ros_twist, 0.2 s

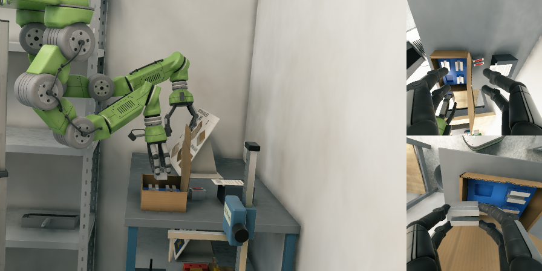R 431 -144 137, 17 -14 -98, 27 96 -9, 49, tips 19 -51 146, 18 14 148, -18 14 147, -18 -51 146. L 602 18 246, 4 -29 -95, 92 -36 15, 63, tips 18 23 147, 18 -56 147, -18 -55 146, -18 23 147. Base. Camera -371 -1724 537, 51 84 -15, 86 -51 8

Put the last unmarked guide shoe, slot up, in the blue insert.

right_twist: {linear: {x: 0.015, y: 0.135, z: -0.064}, angular: {x: 0.28, y: -0.03, z: -0.42}}
right_gripper: {position: 0.034}
right_thumb: {thumb_x: 0.000, thumb_y: 0.000, thumb_z: 0.000}
right_index: {index_x: 0.000, index_y: 0.000, index_z: 0.000}
right_middle: {middle_x: 0.000, middle_y: 0.000, middle_z: 0.000}
right_ring: {ring_x: 0.000, ring_y: 0.000, ring_z: 0.000}
left_twist: {linear: {x: 0.000, y: 0.000, z: 0.000}, angular: {x: 0.00, y: 0.00, z: 0.00}}
left_gripper: {position: 0.063}
left_thumb: {thumb_x: 0.000, thumb_y: 0.000, thumb_z: 0.000}
left_index: {index_x: 0.000, index_y: 0.000, index_z: 0.000}
left_middle: {middle_x: 0.000, middle_y: 0.000, middle_z: 0.000}
left_ring: {ring_x: 0.000, ring_y: 0.000, ring_z: 0.000}
cmd_vel: {linear: {x: 0.000, y: 0.000}, angular: {z: 0.00}}
